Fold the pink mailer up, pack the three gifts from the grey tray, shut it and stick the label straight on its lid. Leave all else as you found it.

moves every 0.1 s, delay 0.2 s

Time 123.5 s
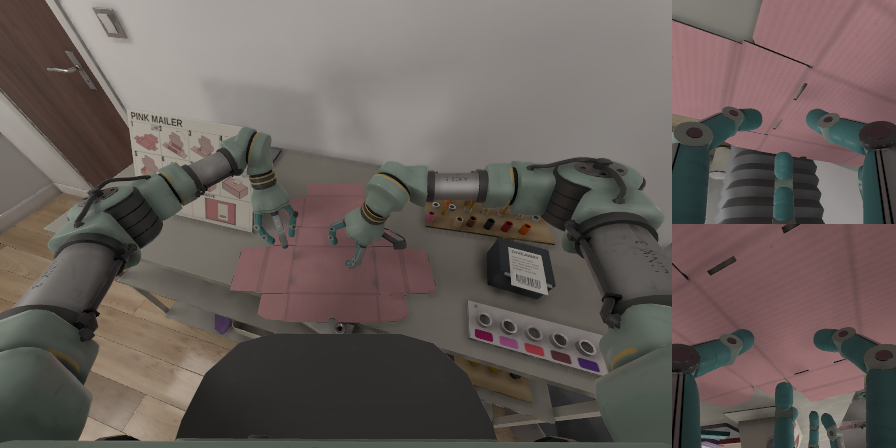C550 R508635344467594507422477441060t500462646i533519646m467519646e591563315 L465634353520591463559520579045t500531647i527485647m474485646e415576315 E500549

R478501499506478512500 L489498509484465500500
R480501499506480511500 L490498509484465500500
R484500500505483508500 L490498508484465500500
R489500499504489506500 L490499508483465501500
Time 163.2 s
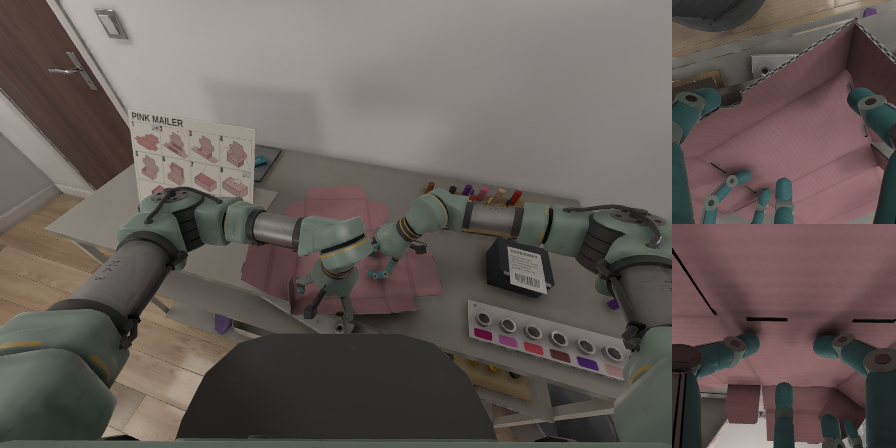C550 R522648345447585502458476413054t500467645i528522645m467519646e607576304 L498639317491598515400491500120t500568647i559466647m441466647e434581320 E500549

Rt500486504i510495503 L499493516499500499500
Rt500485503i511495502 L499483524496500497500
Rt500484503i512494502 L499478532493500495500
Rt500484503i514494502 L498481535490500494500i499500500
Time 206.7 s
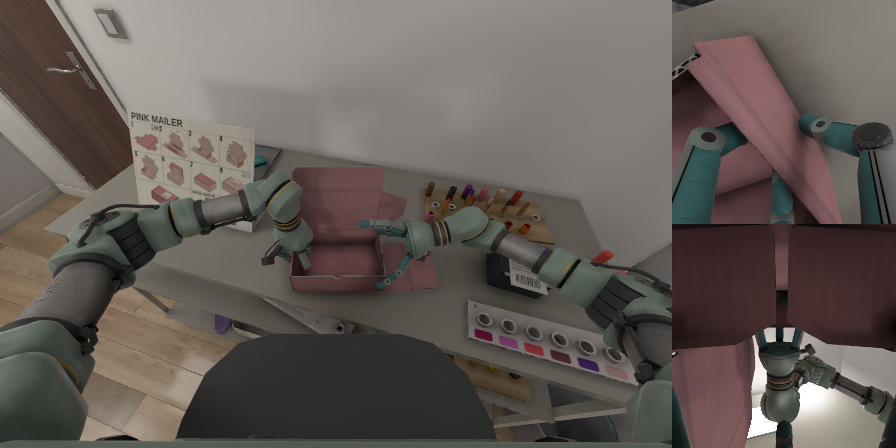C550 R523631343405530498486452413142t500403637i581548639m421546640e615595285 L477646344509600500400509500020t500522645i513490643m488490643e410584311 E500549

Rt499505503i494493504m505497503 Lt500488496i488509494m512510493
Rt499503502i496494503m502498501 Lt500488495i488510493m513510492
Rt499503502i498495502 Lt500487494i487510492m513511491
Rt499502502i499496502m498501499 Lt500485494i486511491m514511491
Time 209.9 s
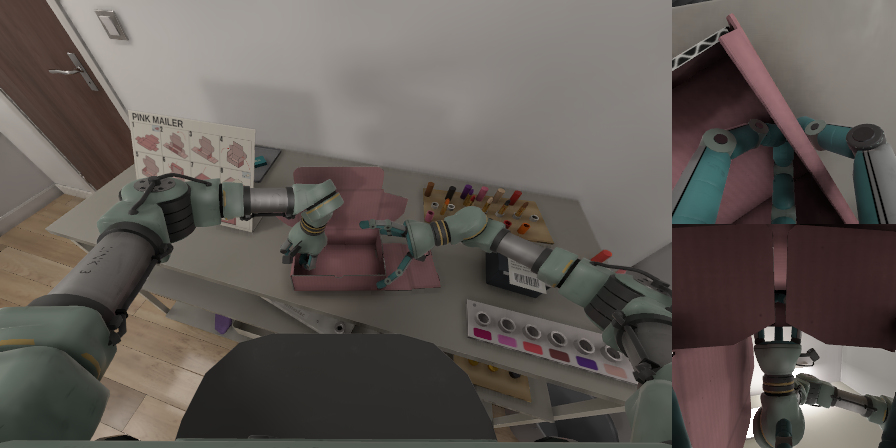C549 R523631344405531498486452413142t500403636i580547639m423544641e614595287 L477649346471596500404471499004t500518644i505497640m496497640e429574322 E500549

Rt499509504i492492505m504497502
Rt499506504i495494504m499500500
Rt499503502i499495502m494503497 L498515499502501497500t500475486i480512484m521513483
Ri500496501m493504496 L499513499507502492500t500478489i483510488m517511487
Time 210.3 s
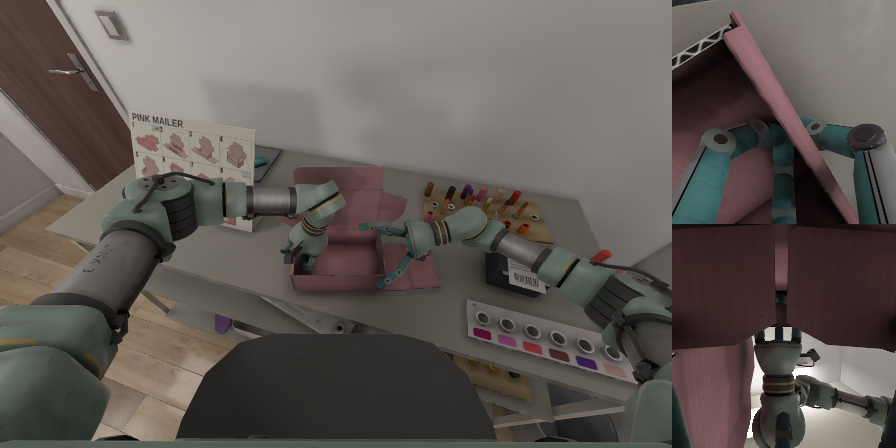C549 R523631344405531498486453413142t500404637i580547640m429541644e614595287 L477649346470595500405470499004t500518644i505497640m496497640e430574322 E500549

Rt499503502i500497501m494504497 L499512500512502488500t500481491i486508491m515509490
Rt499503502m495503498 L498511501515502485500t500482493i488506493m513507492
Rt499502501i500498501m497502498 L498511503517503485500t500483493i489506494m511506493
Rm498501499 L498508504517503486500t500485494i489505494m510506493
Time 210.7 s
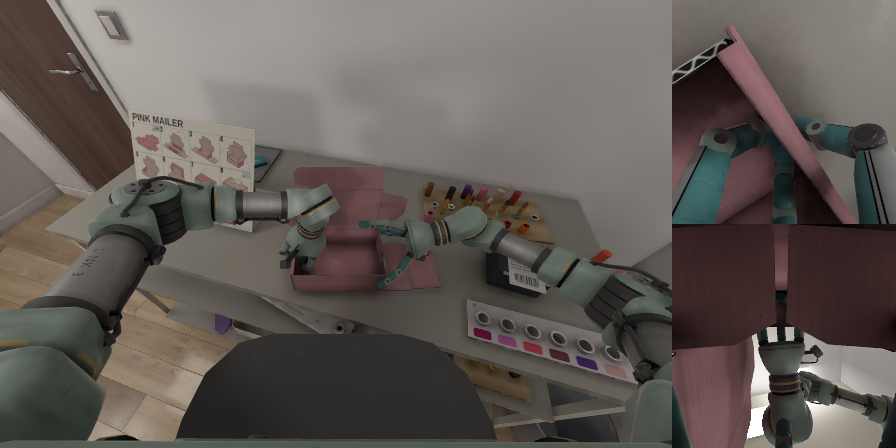C549 R523631344405531498486452413142t500402637i582548639m422545641e614595287 L477649346478597509402478498004t500519644i506498640m496498641e426575321 E500549

Rm499501499 L499507502517503488500i490505494m510506493
L499506502516503491500t500487495i490505494m509506494e478513487
Rt500505503i497497502m502499501 L499506501513502494500i491505494m509506494e486506492
Rt499506504i496496503m503498502 L500505500508502496500t500488495
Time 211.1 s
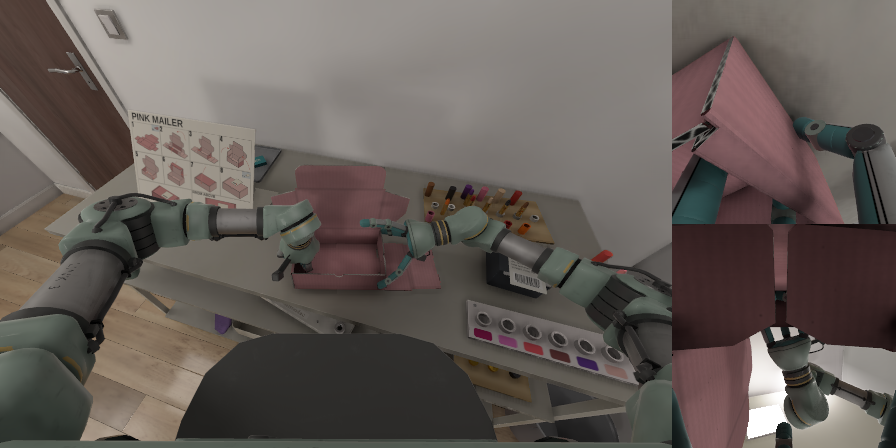C550 R523631344405531499486452413142t500402636i582548639m419547640e615595286 L477650347493595529400494498004t500517644i506497641m495497641e414580315 E500549

Rt499507504i495496503m504497502 L500505501t500489496i491505495m508506494
Rt499508504i495495503m505497502
Rt499507504i496496502m502499501
Rt499506504i496495503m502499501 Li492505495
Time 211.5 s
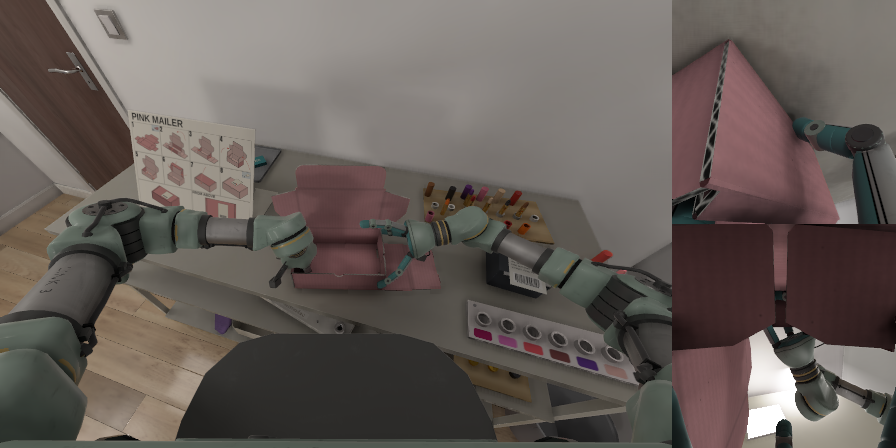C550 R523631344405531499485452413142t500402636i581547640m422545641e615595286 L477650347498593538400498499004t500517644i506496641m495496642e410580313 E500549

Rt499510506i492492505m506497503 L501506500502501500500e502497502
Rt499512507i490491506m508495504 L500507499504503500500e503486506
Rt499510506i492492505m505497503 L501509499507504500500m508506495e508473512
Rt499507504i496494503m499501499 L501510500508503499500e514465515
Rt499506503i499495502m494503497 L500510500506502499500e517468514
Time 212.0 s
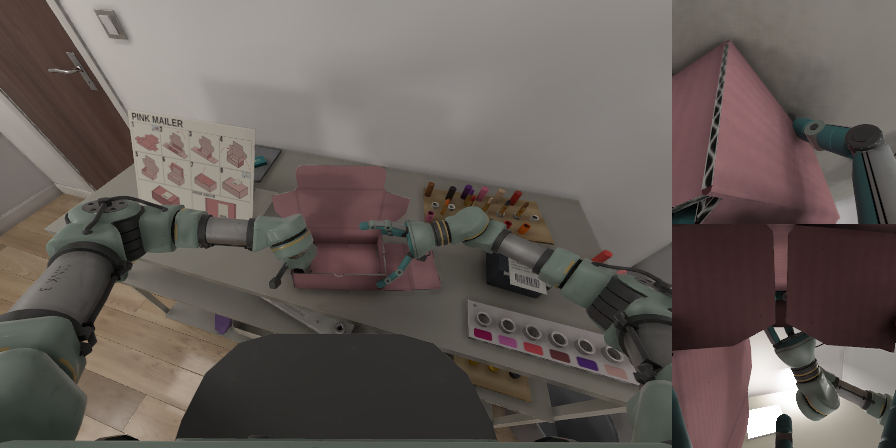C550 R523631344405531499485453413142t500403637i579547640m428541644e615595286 L477650347498592540400498500004t500517644i506497641m495496642e411578314 E500549

Rt499505503i501496501m493504496 Le511482508
Rt499504503i501497501m493504497
Rt499504502i500498500m495503497
Rt499504502i500498500m496503498
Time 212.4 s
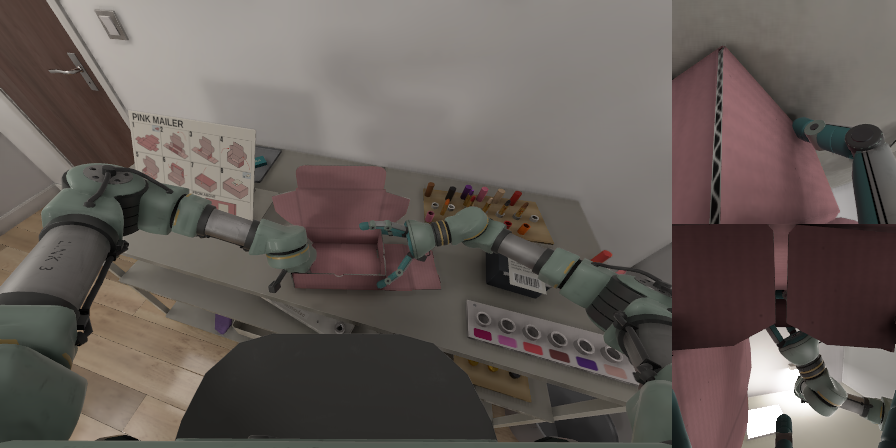C549 R523631344405531499485453413142t500402636i581547639m426543643e615595286 L477650348499589546400498502004t500517644i506497641m495497642e415566319 E500549

Rt499504502m497502498
Rt499504503i499498501m499500500 L499510500502503501500e505504501
Rt499508505i494495504m505497503 L499511500502507503500e509499503
Rt499512506i489492506m511494505 L499514500503511505500e513495505
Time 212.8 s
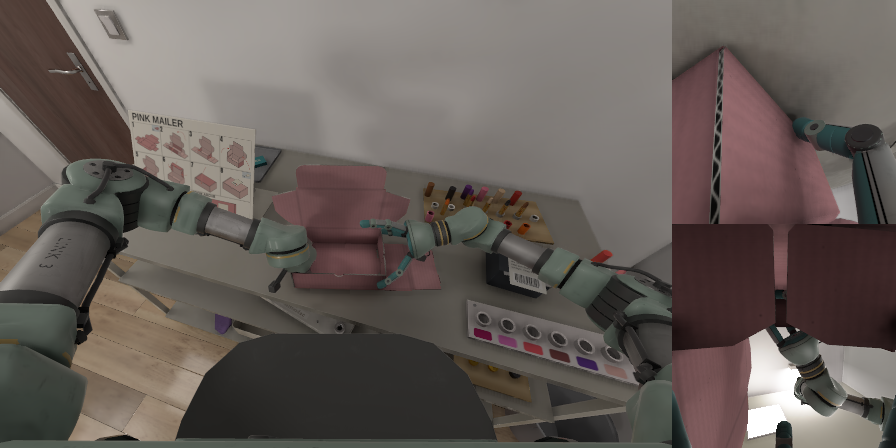C550 R523631344405531499485452413142t500402636i581547639m420546640e615595286 L477650348499589546400498502004t500516644i506497641m495496642e415565319 E500549

Rt499513507i488490507m512493506 L499517501503514506500e514496505
Rt499510506i491491506m507496503 L499519501503513505500e512499504
Rt499508505i494491505m500499500
Rt499506504i497492504m495503498
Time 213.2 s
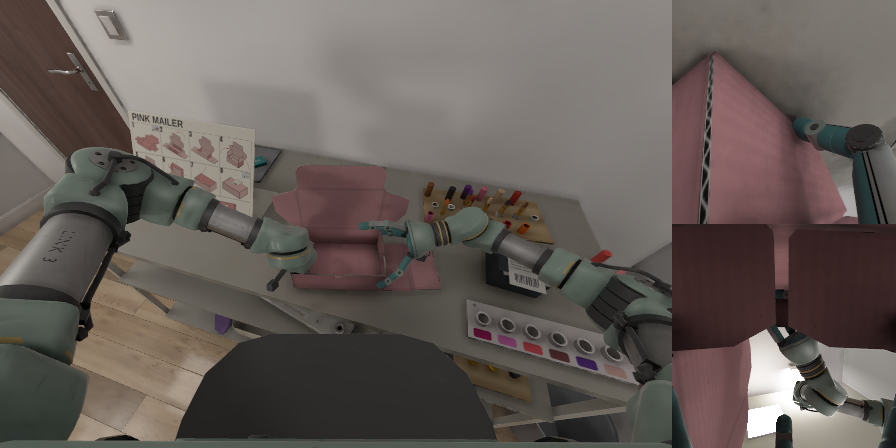C549 R523631344405531499485453413142t500404637i580549639m428541644e615595286 L477651348498589546401493510004t500517644i505497641m495497642e418561321 E500549

Rt499505503i498493502m493504496 L499516501503504500500
Rt499505503i499494502m493505496
Rt499504503i499495502m494504497
Rt499504502i499497501m495503497 L498514500501501499500t500481491i486510490m519509486
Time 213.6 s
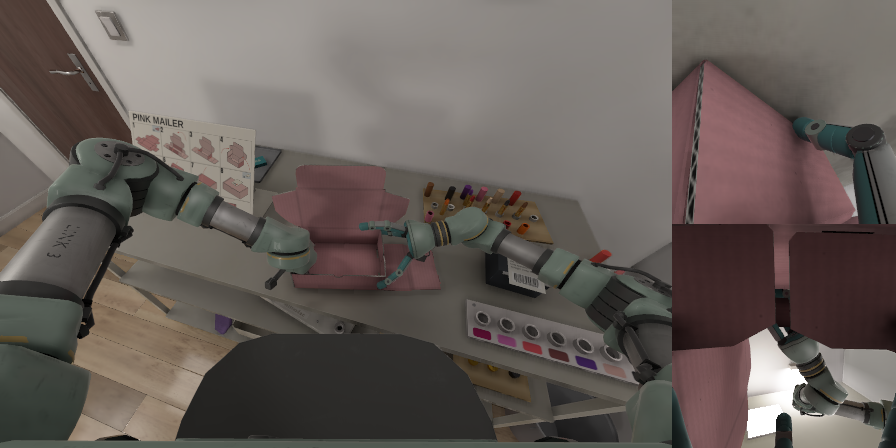C549 R523631344405531499485453413142t500402636i582549638m427542643e615595287 L477651348498589546402490515004t500517644i504496640m493498642e420559322 E500549

Rt499507504i495494504m500499500 L498510500496497498500t500473484i478514480m527514475e493517496
Rt499506503i496494503m501499500 L499507501490493498500i477515479m528515474e490519495
Rt499508505i493492505m504498502 L499505502484490499500t500473484e493518496
Rt499512506i488489507m509495504 L500504501480489502500e504512500
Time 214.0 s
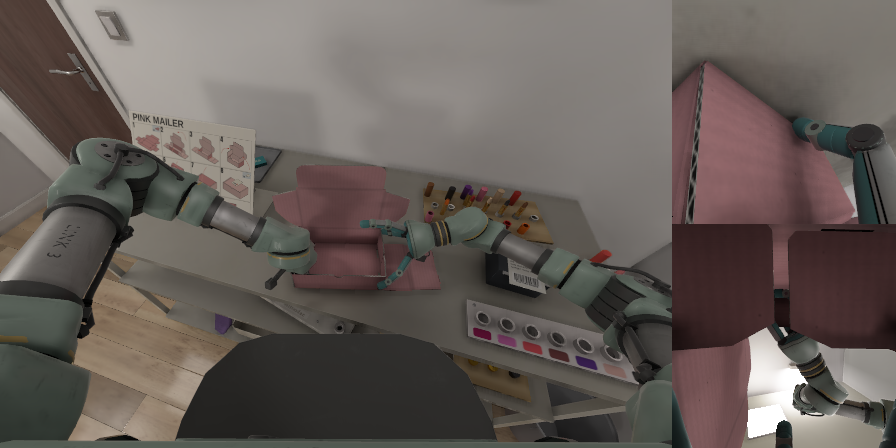C549 R523631344405531499485452413142t500401636i582549638m421546640e615595287 L477651348498589545401490514003t500516643i503496639m493497642e420559322 E500549

Rt499517509i481485510m516491507 L500504501478490504500e516507504
Rt499517508i480484510m515491506 L501504501478493506500
Rt499511506i487487508m504498502 L501504500479496508500i476515478
Rt499507504i494490505m494503498 L500502499482498507500t500486493i486508490m515509489
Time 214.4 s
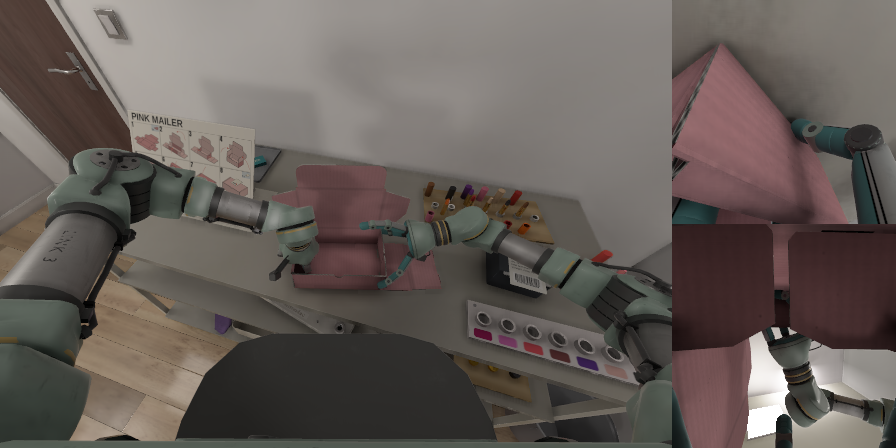C550 R523631343405531499485453413142t500403637i581549638m430541644e615595286 L477651348491596526401490504002t500515643i504496640m495497641e420562321 E500549

Rt499505503i498492503m489506496 L500498498487499504500t500500499i499500500m500500501
Rt499504503i500494502m489506496 L498495497491500499500t500501499i500499500m499499500
Rt499503502i500495501m491505496 L498493497496500495500t500501499i501498500m498498500
Rt499503501i500496501m493504496 L497492498498500492500t500501499i502498500m497498500
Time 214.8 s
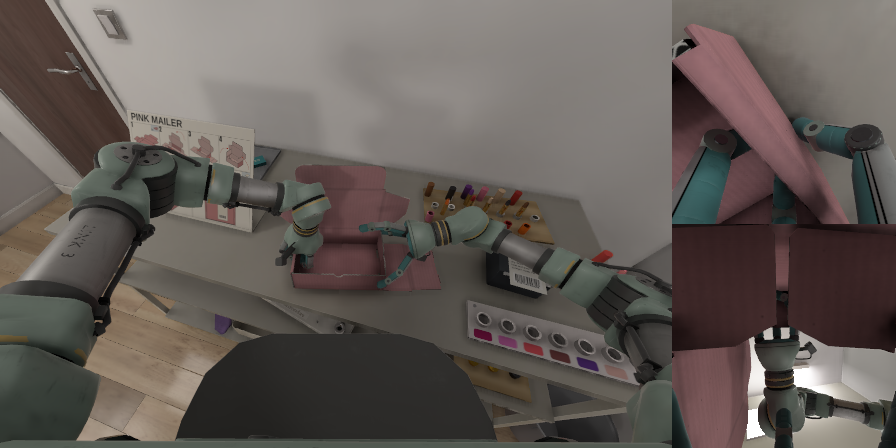C550 R523631343405531499486453413142t500404637i580548639m431540645e615595286 L476651347483598505402482503004t500517644i505497641m495497642e427561322 E500549

Rt499503501i500497501m495503497 L498491498500500490500t500507500i510494502m489493502
Rt499502501 L498491499499500490500t500512501i515492504m484491503
Ri498497502m499501499 L498491499500500490500t500514502i518491505m481490504
Rt499504503i494494504m503498502 L498493500500500492500t500506502i517493504m483492503
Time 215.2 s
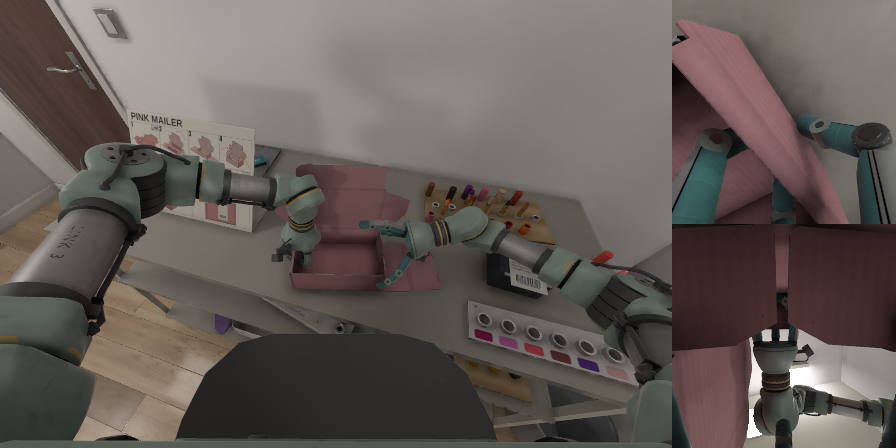C550 R523631343405531498486452413142t500404637i582548639m421545641e615595285 L477649346490599501401490503014t500522644i508493641m491494642e423561321 E500549

L498496499t500499502i514495503m493497502
Lt500497501i511497502m499500501
Rt499503502i496495503m500500499 Lt500498500
Rt499502501i498496502m498501498 Lm502501500
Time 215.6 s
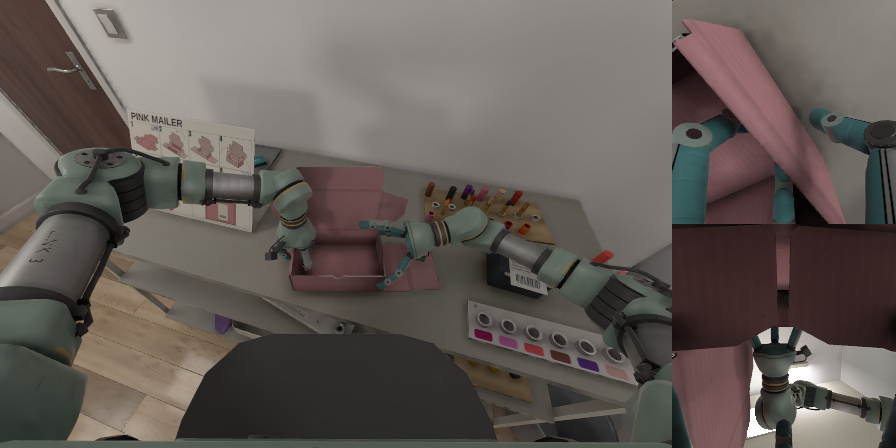C550 R523631343405530498487452413142t500404638i581548639m422545641e615595285 L477646346500600500400500503049t500533646i527483646m472483647e417561319 E500549

Rt499501501m497502498 Li498502500
Rt500501500i499497501m497502498 Li494503499m502501499
hold
L498499499i494503499m502502499
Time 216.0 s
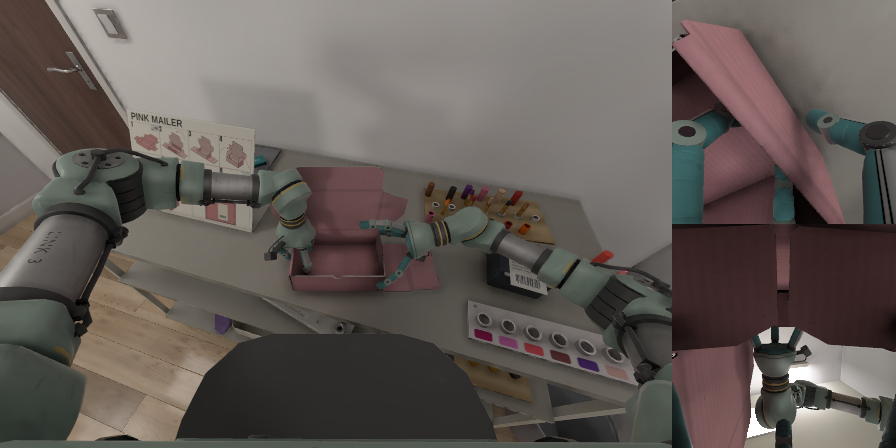C550 R523631343405530498487452413142t500404638i581548639m422545640e615595285 L476646346500600500400500503051t500530646i533482648m473484647e416561319 E500549

Rt499503502i497495503m501499501 L498499499i495503499
Rt499506503i492492505m506497503 Li495503499
Rt499510505i486489507m512493506
Ri486489507m512493505 Li496502499
